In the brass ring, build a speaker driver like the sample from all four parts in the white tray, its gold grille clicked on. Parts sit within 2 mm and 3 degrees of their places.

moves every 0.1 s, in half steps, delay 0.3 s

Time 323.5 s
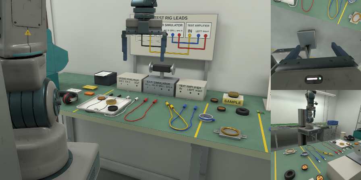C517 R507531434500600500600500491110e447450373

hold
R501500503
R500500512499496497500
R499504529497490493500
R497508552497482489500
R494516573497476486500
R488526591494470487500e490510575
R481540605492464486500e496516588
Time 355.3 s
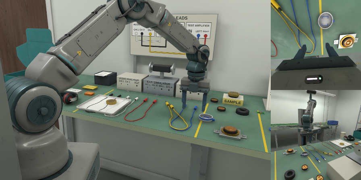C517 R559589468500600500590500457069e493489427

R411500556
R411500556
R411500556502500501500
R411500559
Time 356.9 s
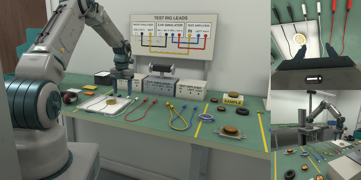C517 R482590519500600500590500457069e453488447

R475536515e481526516
R492528505
R500514500
hold
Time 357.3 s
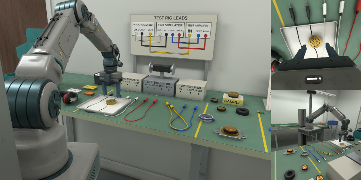C517 R469597528500600499590500457069e446496453

hold
hold
hold
R503510499
R504520500
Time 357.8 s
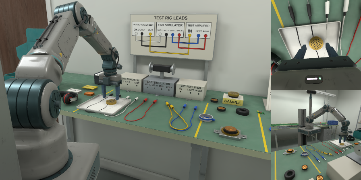C517 R468600528500600500590500457069e445498454

R503524502
R501518503
R500512500
R501508498
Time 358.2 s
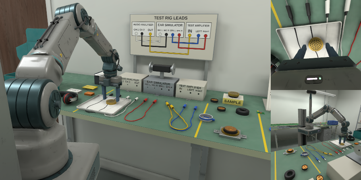C517 R469603528500600500590500457069e445499455

hold
hold
R500500500500500500483
hold
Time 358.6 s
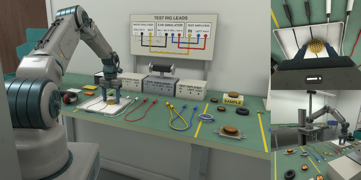C517 R469605528500600500590500457069e445501456

hold
hold
hold
R500498500500500500496
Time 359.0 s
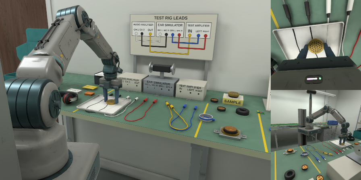C517 R469605528500600500590500457055e445501456

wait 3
R500488500
R501472498
R512456491
R528446480
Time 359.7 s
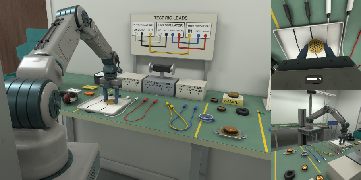C517 R469605528500600500590500457055e445501456

R554448465
R575460452
R587474445
R588484443
